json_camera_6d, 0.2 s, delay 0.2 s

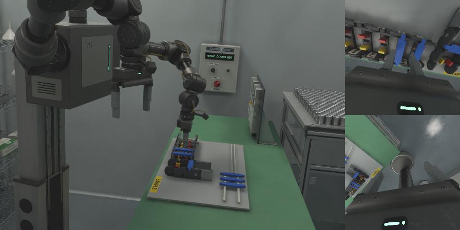R -114 -14 1105, -5 96 26, -63 17 -76, 110. L 61 132 1831, -6 96 26, -12 25 -96, 38. Base. Camera 687, 6 -96 -26
{"right": {"position": [-0.114, -0.014, 1.105], "rotation": [0.777, 0.203, -0.596, -0.627, 0.168, -0.760], "gripper": 0.110}, "left": {"position": [0.061, 0.132, 1.831], "rotation": [0.991, 0.087, -0.106, -0.125, 0.248, -0.961], "gripper": 0.038}, "base": [0.000, 0.000, 0.000]}

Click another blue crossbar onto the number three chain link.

{"right": {"position": [-0.114, -0.014, 1.104], "rotation": [0.777, 0.204, -0.596, -0.627, 0.169, -0.760], "gripper": 0.110}, "left": {"position": [0.113, 0.142, 1.749], "rotation": [0.990, 0.092, -0.106, -0.126, 0.249, -0.960], "gripper": 0.038}, "base": [0.000, 0.000, 0.000]}
